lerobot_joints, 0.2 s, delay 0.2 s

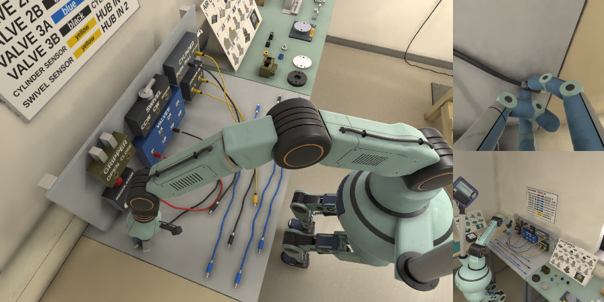R joints -27 52 61 10 43 -46, 588 365 14, 14 29 -95, 40 86 32, 18, tips 0 28 100, 11 1 142, -11 0 143. Torso joints 216. Base. Camera 312 435 787, 17 -49 -86, -94 -34 1
{"j1.pos": -26.7, "j2.pos": 52.1, "j3.pos": 61.5, "j4.pos": 10.3, "j5.pos": 43.0, "j6.pos": -45.8, "grip.pos": 12, "thumb_x.pos": 0.0, "thumb_y.pos": 28.2, "thumb_z.pos": 100.5, "index_x.pos": 11.2, "index_y.pos": 1.3, "index_z.pos": 142.4, "middle_x.pos": -10.9, "middle_y.pos": 0.3, "middle_z.pos": 142.7, "t1.pos": 215.7, "forward.pos": 0.0, "left.pos": 0.0, "turn_left.pos": 0.0}

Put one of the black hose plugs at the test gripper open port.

{"j1.pos": -27.1, "j2.pos": 44.4, "j3.pos": 75.3, "j4.pos": 10.0, "j5.pos": 36.2, "j6.pos": -42.6, "grip.pos": 10, "thumb_x.pos": 0.0, "thumb_y.pos": 28.1, "thumb_z.pos": 100.5, "index_x.pos": -8.0, "index_y.pos": -1.5, "index_z.pos": 130.9, "middle_x.pos": 8.6, "middle_y.pos": -1.6, "middle_z.pos": 131.2, "t1.pos": 215.7, "forward.pos": -0.1, "left.pos": 0.0, "turn_left.pos": 0.0}
